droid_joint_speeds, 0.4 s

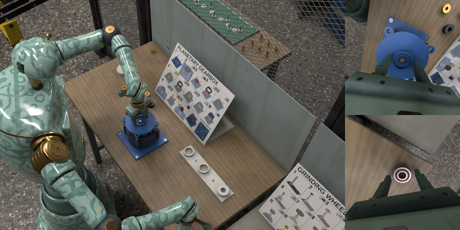R joints 55 61 -61 74 101 -92 -112, 483 -476 24, 1 0 -100, -50 -87 -1, 63. L joints 100 15 -103 102 118 -93 54, 416 21 150, 0 1 -100, 87 49 1, 57. Torso joints 350. Base. Camera 281 -987 1511, 16 58 -80, 96 -28 0

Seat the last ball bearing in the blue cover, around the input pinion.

[0.00, -0.02, 0.00, -0.02, -0.02, 0.01, 0.00, 0.68, -0.11, -0.02, -0.04, -0.04, -0.14, 0.06, -0.02, 0.58, 0.000, 0.000, 0.000, 0.000]
